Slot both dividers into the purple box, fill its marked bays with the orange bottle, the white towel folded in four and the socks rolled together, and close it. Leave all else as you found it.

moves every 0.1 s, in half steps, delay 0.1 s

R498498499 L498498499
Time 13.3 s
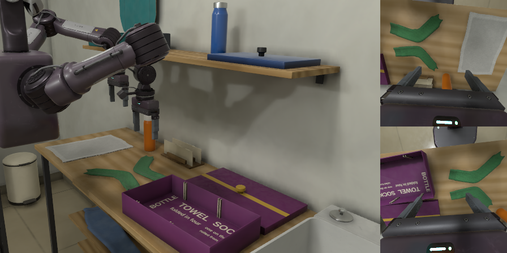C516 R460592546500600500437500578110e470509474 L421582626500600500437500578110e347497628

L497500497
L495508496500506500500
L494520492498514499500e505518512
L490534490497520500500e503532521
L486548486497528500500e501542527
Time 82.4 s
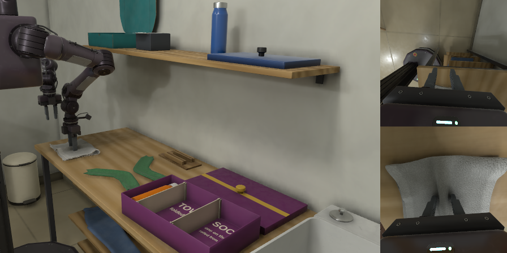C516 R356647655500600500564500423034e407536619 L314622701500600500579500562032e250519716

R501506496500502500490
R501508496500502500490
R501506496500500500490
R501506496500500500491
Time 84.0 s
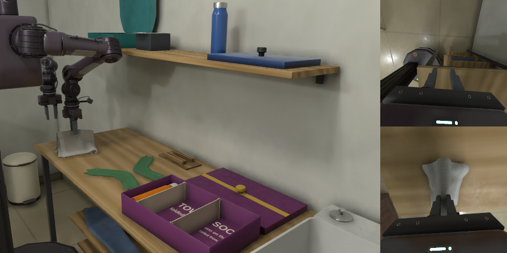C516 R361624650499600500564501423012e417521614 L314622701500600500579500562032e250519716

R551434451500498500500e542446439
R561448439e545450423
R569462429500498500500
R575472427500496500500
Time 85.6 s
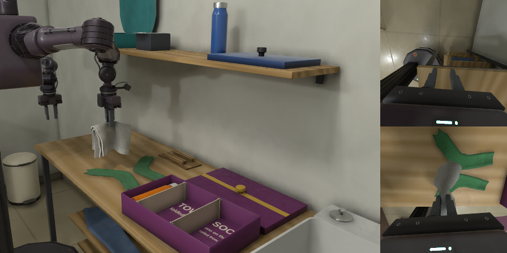C516 R417599597500600500569500428012e425506529 L315622701500600500579500562032e250519716

hold
hold
hold
hold
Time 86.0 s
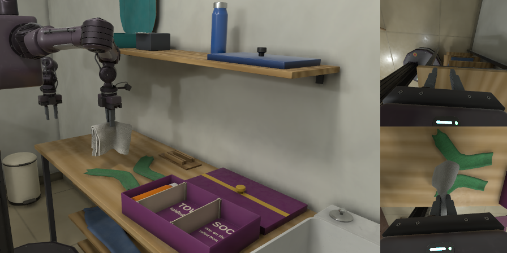C516 R417599597500600500569500428012e425506529 L315622701500600500579500562032e250519716

hold
hold
hold
hold
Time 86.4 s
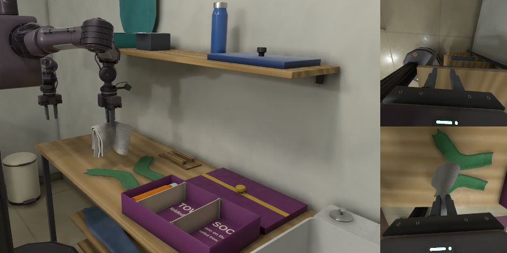C516 R417599597500600500569500428012e425506529 L315622701500600500579500562032e250519716

hold
hold
hold
hold
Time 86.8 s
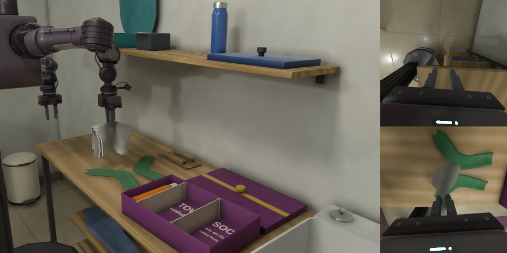C516 R417599597500600500569500428012e425506529 L315622701500600500579500562032e250519716

hold
hold
hold
hold
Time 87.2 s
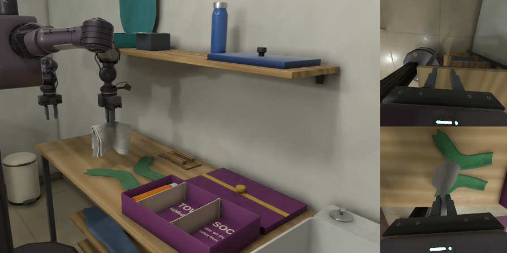C516 R417599597500600500569500428012e425506529 L315622701500600500579500562032e250519716

hold
hold
hold
hold
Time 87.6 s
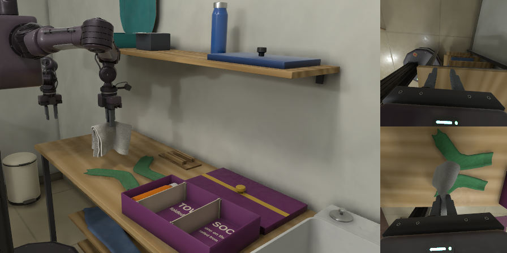C516 R417599597500600500569500428012e425506529 L315622701500600500579500562032e250519716

hold
B500498500
B499492500
B498482500
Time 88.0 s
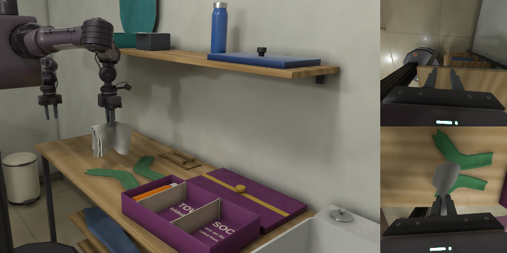C516 R417599597500600500569500428012e426506529 L315622701500600500579500562032e250519716

B497472501
B496462500
B494454500
R502500494 B494448500
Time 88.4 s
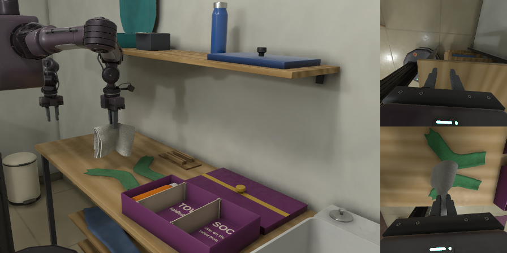C516 R423599588500600500569500428012e431506519 L320622692500600500579500562032e257519707

B493444500
B493440500
B493438500
B493439501
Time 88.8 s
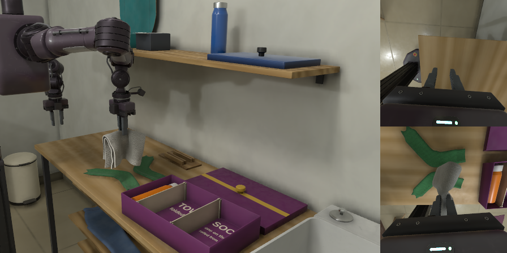C516 R437599567500600500569500428012e445506498 L334622671500600500579500562032e270519686

B493441500
B494444500
B494448500
B494454500
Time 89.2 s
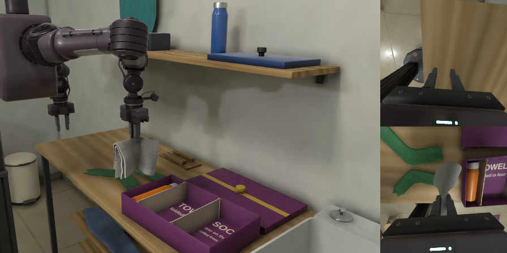C516 R452599544500600500569500428012e460506476 L349621648500600500579500562032e284519663

B495462500
B497471500
B498480500
B499490500
